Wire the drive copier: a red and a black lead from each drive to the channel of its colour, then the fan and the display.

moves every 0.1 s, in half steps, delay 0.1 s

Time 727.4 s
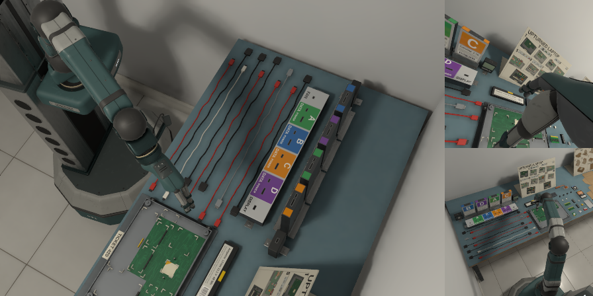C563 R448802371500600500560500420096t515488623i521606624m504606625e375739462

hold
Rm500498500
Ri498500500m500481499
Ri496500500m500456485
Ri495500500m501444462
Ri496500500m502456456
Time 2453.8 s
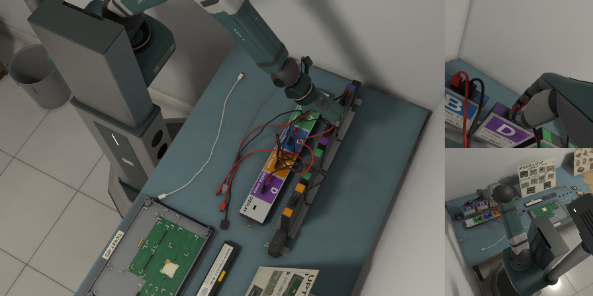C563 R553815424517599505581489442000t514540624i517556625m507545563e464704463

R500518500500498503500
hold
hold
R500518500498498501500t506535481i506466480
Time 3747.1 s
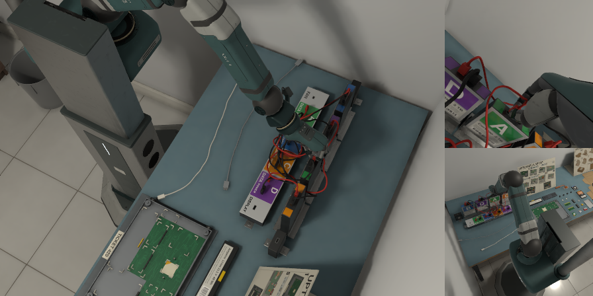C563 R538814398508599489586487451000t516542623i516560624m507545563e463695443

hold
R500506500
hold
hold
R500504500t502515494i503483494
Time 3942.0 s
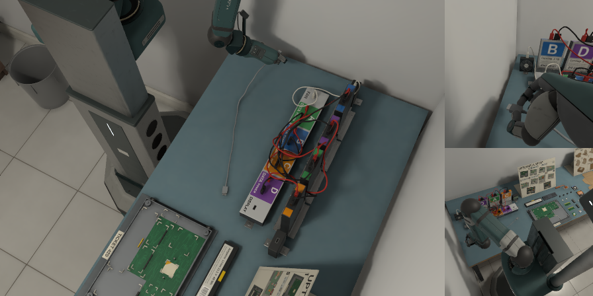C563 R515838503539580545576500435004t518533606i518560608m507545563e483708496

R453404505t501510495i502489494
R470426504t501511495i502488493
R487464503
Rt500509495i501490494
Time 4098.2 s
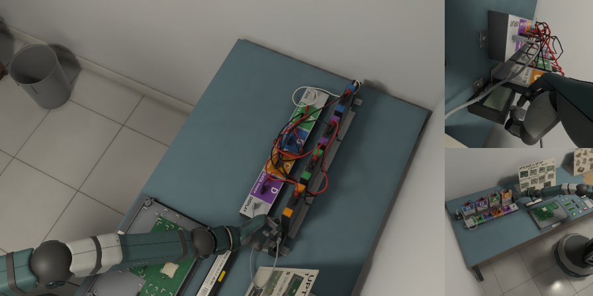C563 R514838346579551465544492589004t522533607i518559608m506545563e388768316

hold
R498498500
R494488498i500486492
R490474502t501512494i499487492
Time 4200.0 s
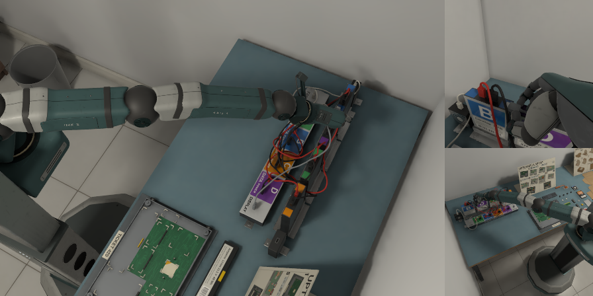C563 R558821433528582550587500451003t519533606i519559608m506544567e432757407

Rm500500497
hold
hold
Rt500508496i501492496m500501500
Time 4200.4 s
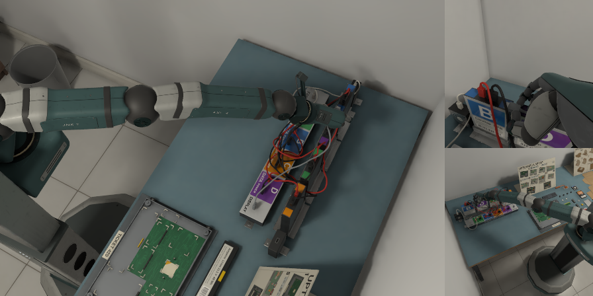C563 R558821434528582550587500451003t518533606i519559608m506544564e432757408

R500500500t500505498i500496498m500500504
Rt499501499i499501499m500500506
R500502500t499499500i499503500m500500506
R500504500i499503500m500500506
R500506500m500500502
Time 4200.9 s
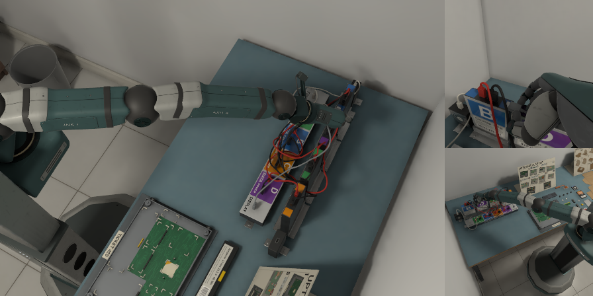C563 R558821434528582550587500451005t518532606i518561607m506544571e432757408

Rm500500502
Ri499502501m500500502
Rt499500500
Rt500503499i500499500
Rt501507497i501495498m500500498
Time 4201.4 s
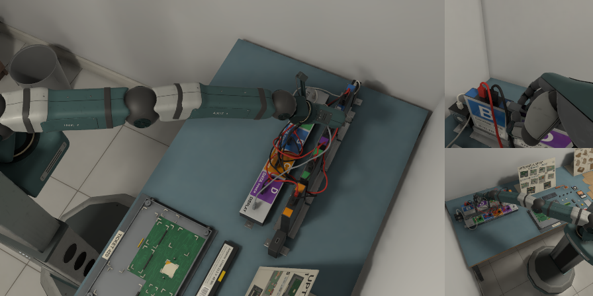C563 R558821434528582550587500451005t517532606i518561607m506543573e432758407

Rt501509496i501492497m500500497
Rm500500497
Rm500500497
Rt500508496m500500497
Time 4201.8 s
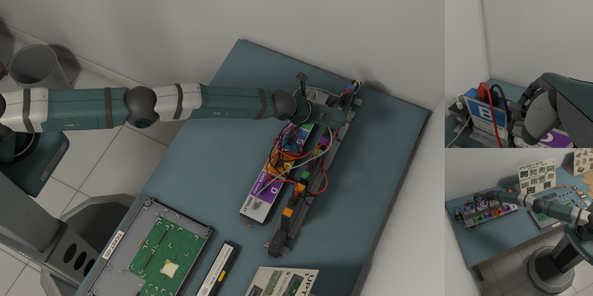C563 R558821433528582550587500451003t518534606i518560607m507543569e432758407

Rm500500497
Rm500500497
hold
Rm500500497
R498504501
R498502501
Rm500501498
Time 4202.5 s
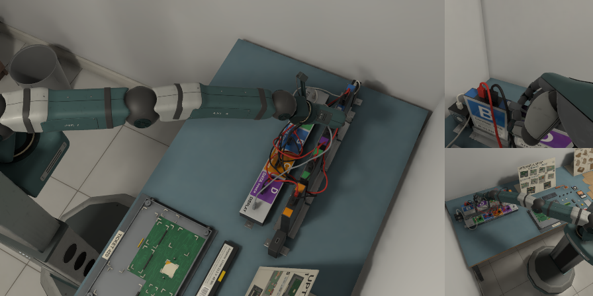C563 R558821433528582550587500451003t518534606i518561607m507543565e432757407

hold
hold
R498484501
R499462503
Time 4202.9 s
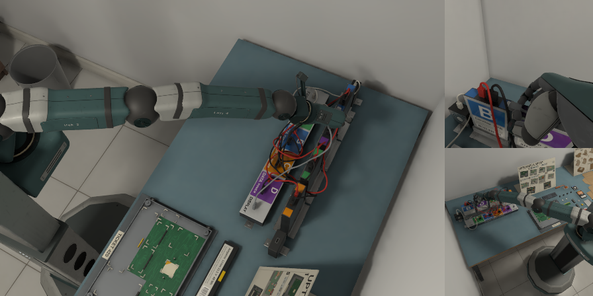C563 R558820434528582550587500451003t518534606i518561607m507544563e432755408

R497436507
R490426514501498502500t500506498i501495498m500501499
R469426533t501505498
R445438550504496502500t500503499i500497499
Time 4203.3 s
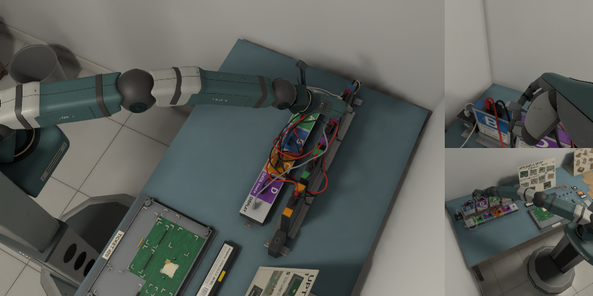C563 R555806437527582551588501452004t518534606i518561607m507545562e432735409

R423454558504494502500i501496499
R409470555504494502500t500505498i501495498
R401482551501492502500i501494497
R400488545498488501500t501507497
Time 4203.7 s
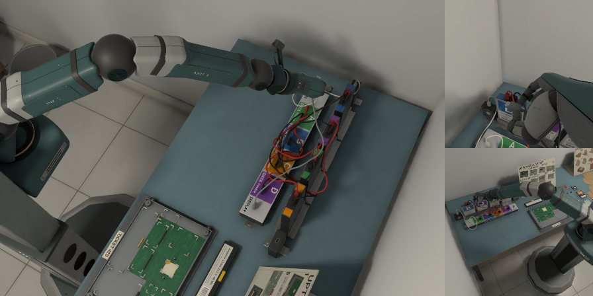C563 R537798448525580554590502456004t517534606i518561608m507545562e424710413

R402492541490482500500i501493497
R410494535483476497500t501508496i501492496
R432498528477472494500
R453502520475472493500i502492496
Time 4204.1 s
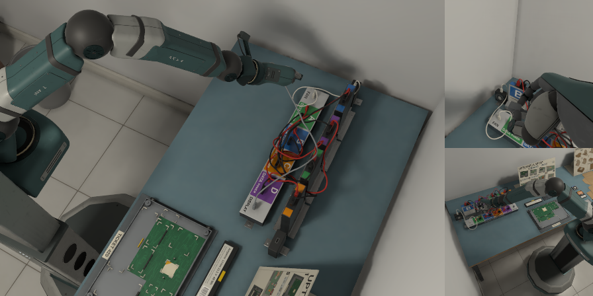C563 R519797454519585549595495471004t517534606i518561608m507545562e416697416

R468504517475472493500t501507497i501493496
R476504514474474491500t501504499i501495498
R479502512474474491500
R480502509474474491500
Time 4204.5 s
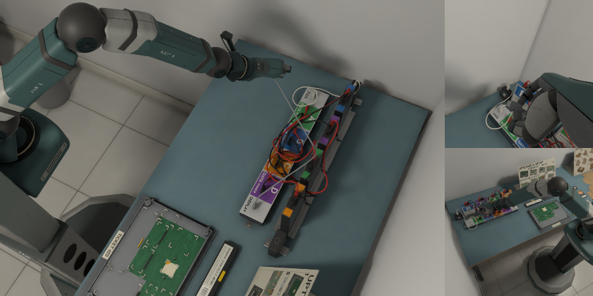C563 R513798456517592536599485492004t516534606i518561608m507545562e414695417

R480502509473472489500t502506498i501494497
R480504509473472489500t502507497i501493496
R480502509474474491500i502492496
R481500508474474491500t503508496i502491495
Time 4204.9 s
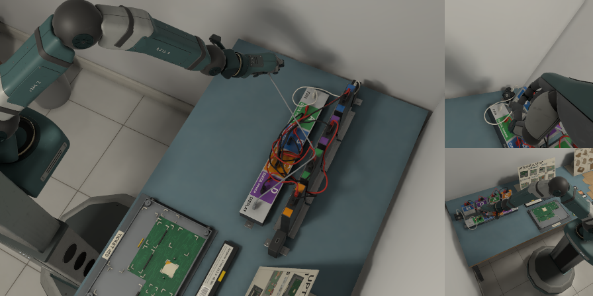C563 R509799457518596521597478514003t516535606i518561608m507545562e413693418

R480500506473474489500t503507497
R480500506473474489500
R481500508473474489500
R481500508473474489500
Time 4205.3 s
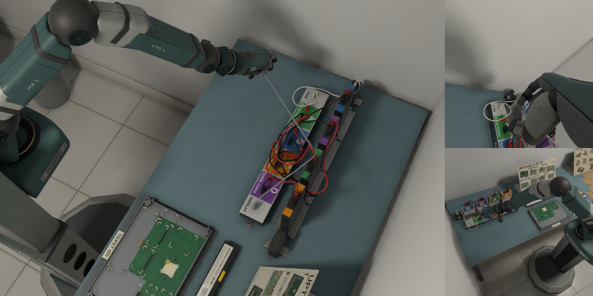C563 R505799457523597506590476537003t516534607i518561608m507545562e411691419

R483498507475474488500
R482498505474474486500
R485498503474474486500t500505497i500496499
R486500500473474489500t500503499
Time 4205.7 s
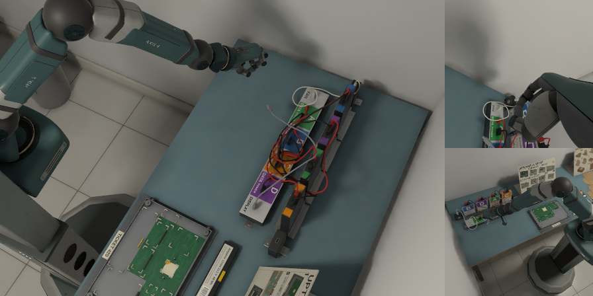C563 R502799458533594493578477558000t519541603i520553604m507545562e409690420

R489498502480480492500t499498503i500500504m500498512
R494498502489490495500t499500503i500499504
Rt499502502
Rt499500500i499500500
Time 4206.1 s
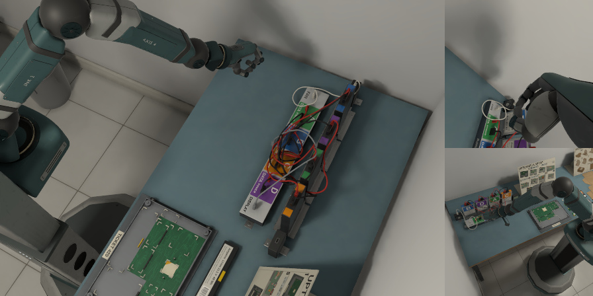C563 R500798458538592487571480567000t518540607i519553608m507543573e408689421

R500500500500500500500t500504498i500496498m500500499
Rt500502498i500497498m500500497
Rt501505498i501495498
Rt500502499i500498499m500500497
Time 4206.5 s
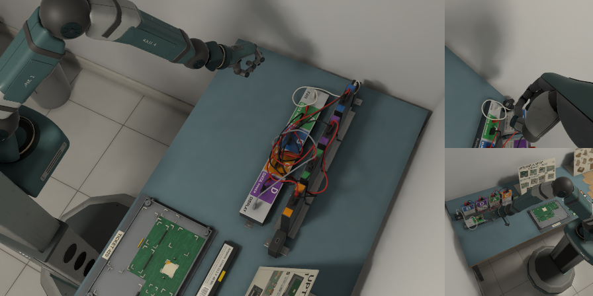C563 R500798458538592487571480567000t517541606i519552608m507543571e408689421

R497504495
R474526476499502498500t500498500i499503500
R448548456t500490502i499511501m500500502
R433554444498502497500t500486500i498516500m500499503
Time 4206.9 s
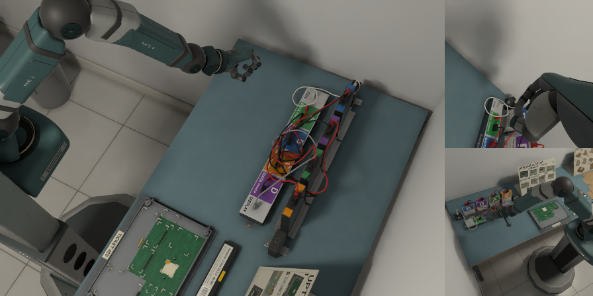C563 R495803453538591486572480567000t517539606i519555608m507543570e408689420

R427552443498502497500t500485501i498514500
R423546444498502497500m499500502
R427538446498504497500t500496500m499501502
R453522464
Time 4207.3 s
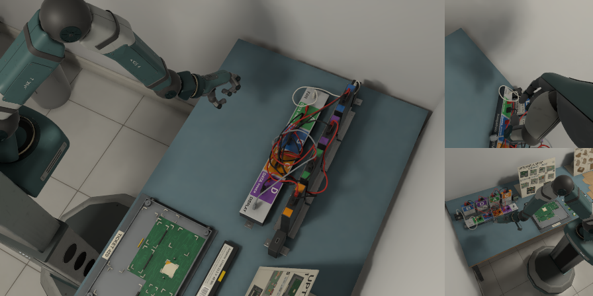C563 R479813442541590484572479566016t517524607i517569608m506543573e409688417

Rm500501501
R499502498
hold
R501502497497498499500
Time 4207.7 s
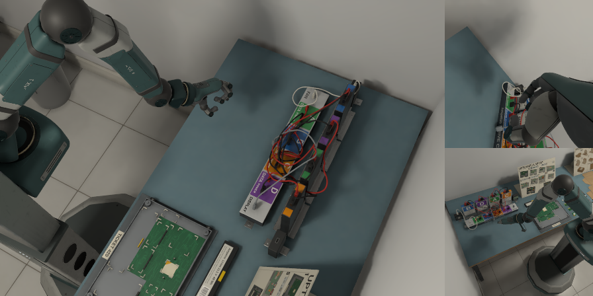C563 R477814440541590484573479565017t517525607i517569608m506544574e409688417

R497510485488492496500
R495518475478486493500
R493520468473482489500
R490520468472482490500
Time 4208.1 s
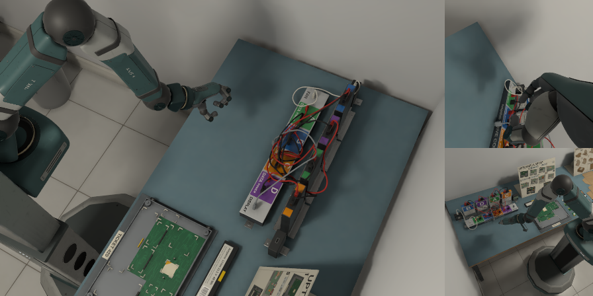C563 R476817435547585476566485574017t517525607i517569608m506544574e411690416

R490520468470482492500
R490518468470482492500
R490516468472482490500
R490518468473482492500
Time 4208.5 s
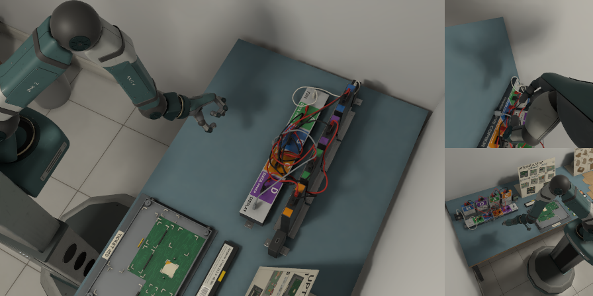C563 R474820428556575465554498584017t517525607i517569608m506544574e413693415

R490516468471482493500
R492514471473484492500
R495508482482490495500
hold
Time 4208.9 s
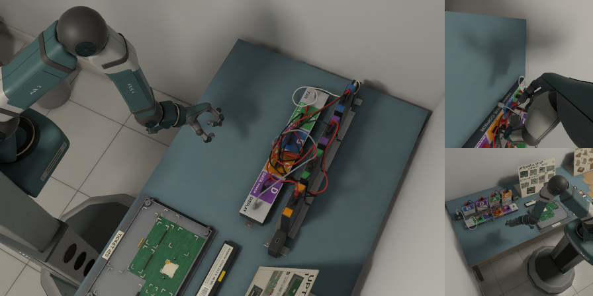C563 R473823423564565459545511589017t517525607i517569608m506544574e416695414

R499500498
hold
hold
hold
R542494508503502501500t500497500i500503500
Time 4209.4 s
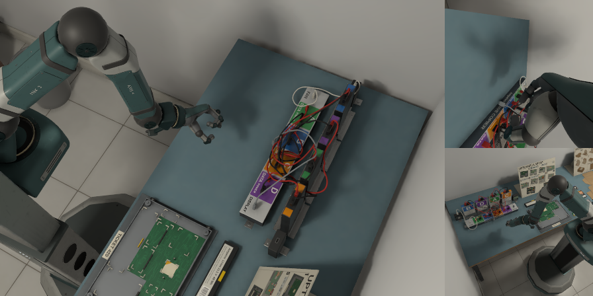C563 R473823422564565459545512589017t517525607i517569608m506544574e416695414

R582486514506506501500
R599480517506506501500
R596476516506506501500
R593470516506506501500
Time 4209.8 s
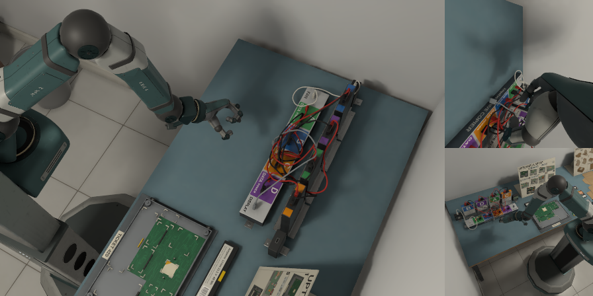C563 R492819425562567459548509587021t517522607i517572608m506544574e417697413

R592464514506506501500t499499500
R593462512506506501500
R592466507506508501500
R581486495506508501500
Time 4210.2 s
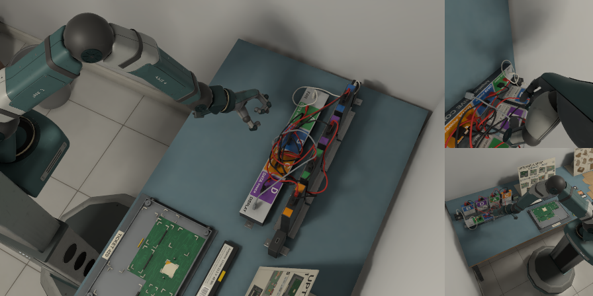C563 R512812427559570459553506585021t516521607i517572608m506544574e419699412

R567512485503506501500
R550528480502506499500
R536534478
R525532480499504498500
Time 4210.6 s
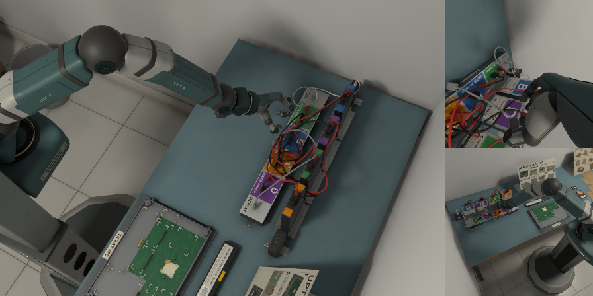C563 R523817423556570457557505582022t516521607i517572608m506544574e424708410

R522528483
R519524485500504500500
R515522487
R508512494
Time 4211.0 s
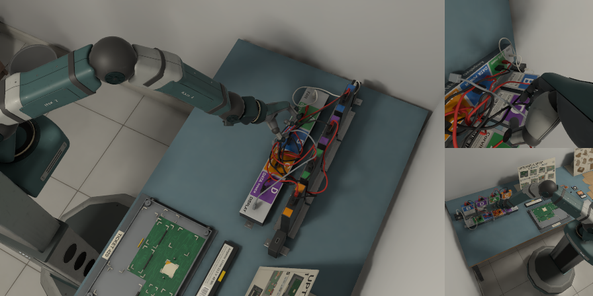C563 R528822420555570455558505581022t516521607i517572608m506544574e427714409

R502504499
hold
Rt501505500i501495500
hold
